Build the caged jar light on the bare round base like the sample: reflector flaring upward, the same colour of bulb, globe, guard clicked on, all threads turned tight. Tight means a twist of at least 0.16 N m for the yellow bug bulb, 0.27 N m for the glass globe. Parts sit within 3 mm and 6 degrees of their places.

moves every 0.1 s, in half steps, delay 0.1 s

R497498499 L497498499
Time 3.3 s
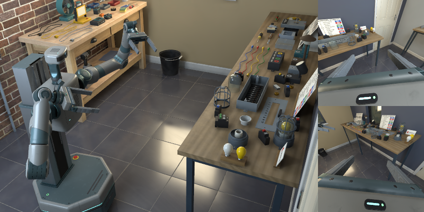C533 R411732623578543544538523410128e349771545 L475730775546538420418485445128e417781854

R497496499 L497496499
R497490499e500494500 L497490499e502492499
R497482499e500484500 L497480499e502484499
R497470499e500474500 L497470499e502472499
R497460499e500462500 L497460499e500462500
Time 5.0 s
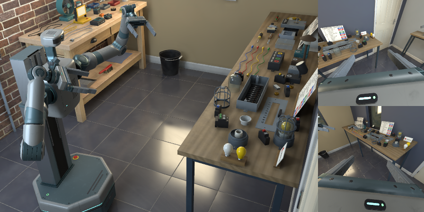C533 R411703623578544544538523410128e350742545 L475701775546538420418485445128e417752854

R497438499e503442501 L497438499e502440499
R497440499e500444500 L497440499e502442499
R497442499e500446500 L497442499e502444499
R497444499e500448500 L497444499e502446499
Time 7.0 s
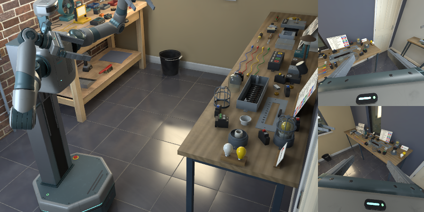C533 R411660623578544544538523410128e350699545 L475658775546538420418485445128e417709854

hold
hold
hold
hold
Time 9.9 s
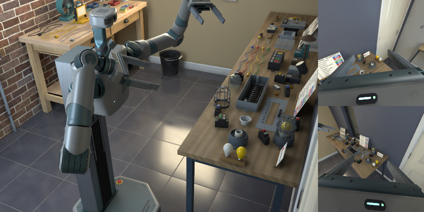C533 R491657541582544536528524407128e420696472 L570655686538538416413485454128e518706773

B531489496
B524491497
B517494498
B510497498
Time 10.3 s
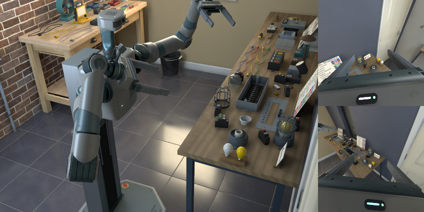C533 R499657532583544535527524407128e429696462 L580655676537538415412485455128e531706761

hold
hold
L502518499
L512542489501498502496
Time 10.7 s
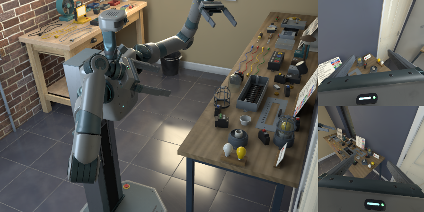C533 R500657531583544535527523407128e430696460 L581655674537538415412485455128e533706759

L526576478506494505500
L534600475511490509495
L537618473516486513500
L538628474518482516496e496538493
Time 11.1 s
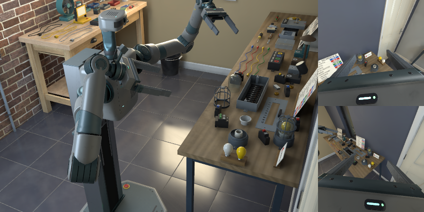C533 R500657530583544535527524407128e430696460 L586667671538542418414484452119e534711758

L540634473522478519500
L540638473522476519495
L541640472522476519500
L541640472522476519495
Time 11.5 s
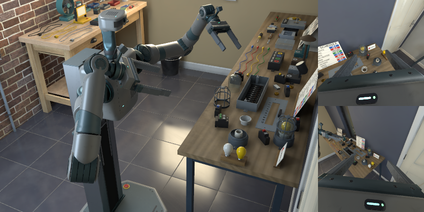C533 R500657531583544535527523407128e430696460 L592688667542555428422482440110e532717758

L540638473524474518500e513518484
L541636475524474518495
L541636475523474516500
L541636475523472516495
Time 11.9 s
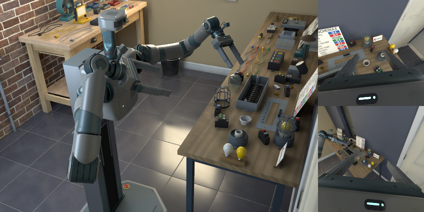C533 R500657531583544535527523407128e430696460 L599707663545566439431482430100e533720756

L541636475522472514500
L541636475522472514495
L540636473521472513500
L540634473522472511495
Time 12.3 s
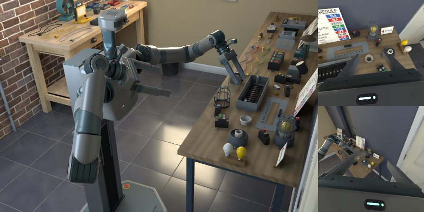C533 R500657530583544535527523407128e430696460 L606732658546577457446486417090e538726749

L538634474522470511500
L539634476522470511497
L534636479521472510500
L529636483520474508500
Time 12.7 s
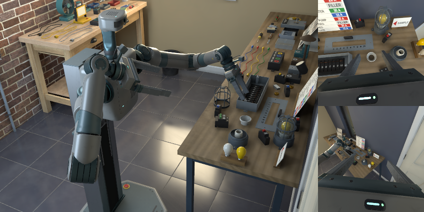C533 R500657530583544535527523407128e430696460 L612751654546584471458492410082e544735739

L520632487515480504500
L513622491509488503500
L505598497506494501500
L502572499
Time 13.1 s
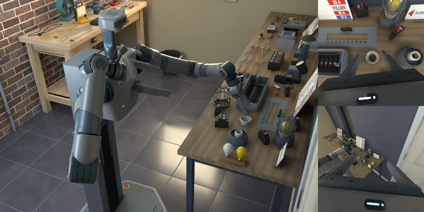C533 R500657530583544535527523407128e430696460 L617774652545588485470499405082e545743730

L499542503
L498524501
hold
hold
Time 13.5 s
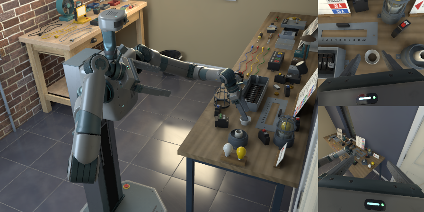C533 R500657530583544535527523407128e430696460 L617781652546588486470500405082e543747730

L498502501
hold
hold
hold
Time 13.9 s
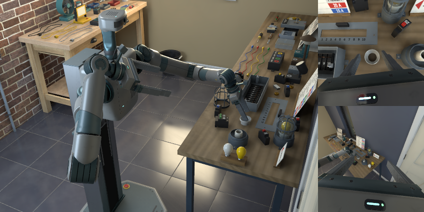C533 R500657530583544535527523407128e430696460 L617782652546588486470500405082e543747730

hold
hold
hold
L497496499
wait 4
L496512501
L493528500
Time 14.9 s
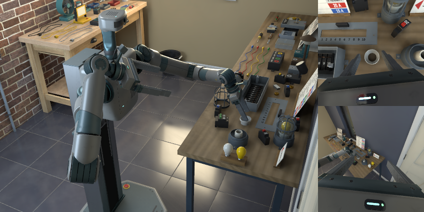C533 R500657530583544535527523407128e430696460 L617782652546588486470500405082e543747730

L492540498
L494538499499498498500
L496526501
L498516501
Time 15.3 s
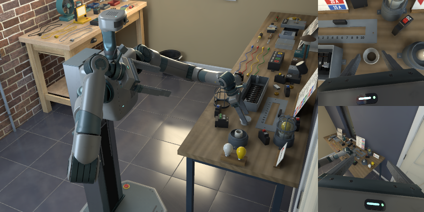C533 R500657530583544535527523407128e430696460 L616787651546588486470500404082e541749730

L498506501500500500500
hold
hold
L498498501500500500476
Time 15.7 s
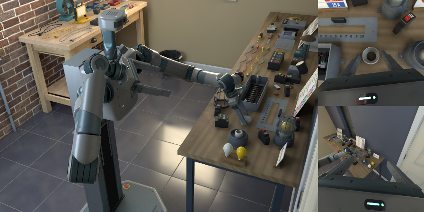C533 R500657530583544535527523407128e430696460 L616789651546588486471500404082e540750730

hold
hold
hold
hold
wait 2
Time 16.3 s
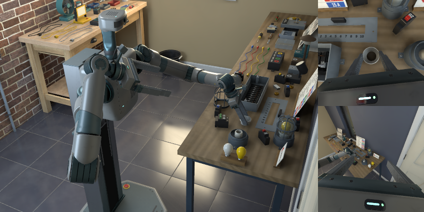C533 R500657530583544535527523407128e430696460 L616789651546588486471500404063e540750730

L498498501500500500493
L498498501500500500504
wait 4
L498476501
L498452501
L498416501
L495392496
L489376481e544468468
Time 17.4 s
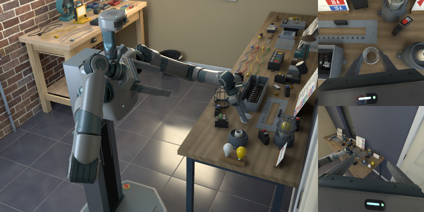C533 R500657530583544535527523407128e430696460 L616783651546588486471500404063e542748730

L480376460
L469396429e559470434
L458422403e564456430
L449452382e565444429
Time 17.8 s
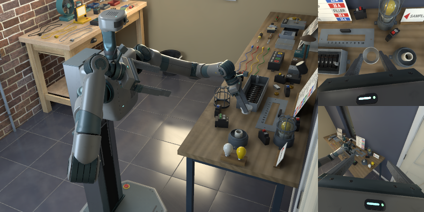C533 R500657530583544535527523407128e430696460 L614765646546588486471500404063e549743724

L443474374e561446422
L440490369e558448415
L442504372e553452414
L449526385e537476419
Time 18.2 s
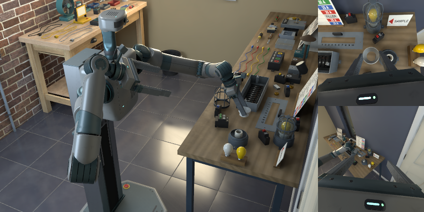C533 R500657530583544535527523407128e430696460 L606759627546588487471500404063e559735712

L459550407498502501500
L470558438
L483554468
L491536487
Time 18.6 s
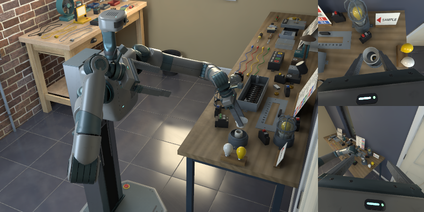C533 R500657530583544535527524407128e430696460 L599765611546588486471500404063e563733700

L496522498
hold
L498506501
hold
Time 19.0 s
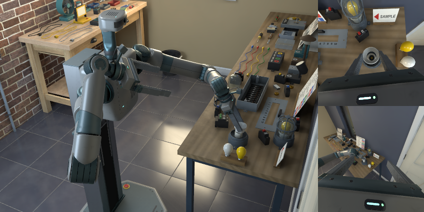C533 R500657530583544535527523407128e430696460 L598770609546588486470500404063e563736700

L498500501
hold
hold
L495498503
L492498506
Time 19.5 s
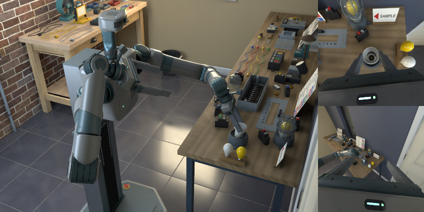C533 R500657530583544535527523407128e430696460 L598771609546588486470500404063e562736700

L491502508
L493506507
L496510505
L497512502
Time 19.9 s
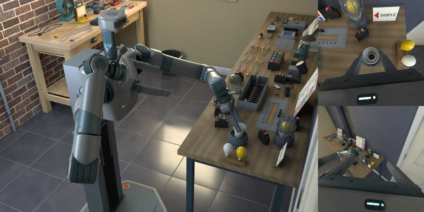C533 R500657530583544535527523407128e430696460 L597772609546588486470500404063e562737700

L498514501
L497514502
L498514504
L498514504
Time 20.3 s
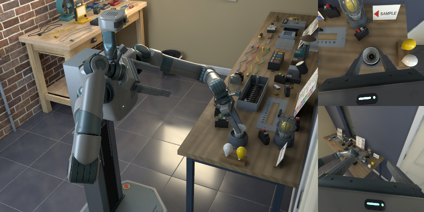C533 R500657530583544535527524407128e430696460 L597774609546588486470500404063e562738701

L499514503
L499514503
L498514501
L498514501
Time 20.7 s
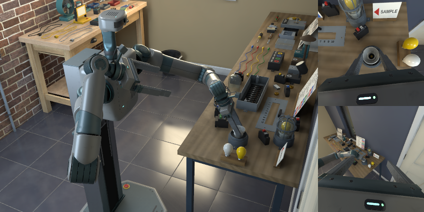C533 R500657530583544535527523407128e430696460 L597776610545588486470500404063e561739701

L498514501
L498514501
L498512501
L499508503
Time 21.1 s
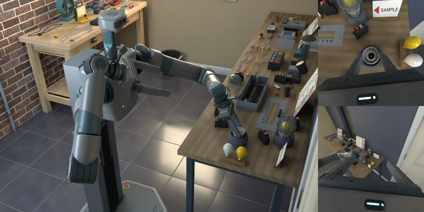C533 R500657530583544535527523407128e430696460 L597779609546588486470500404063e560740701

L499504503
hold
hold
L499500503500500500512
L498496501
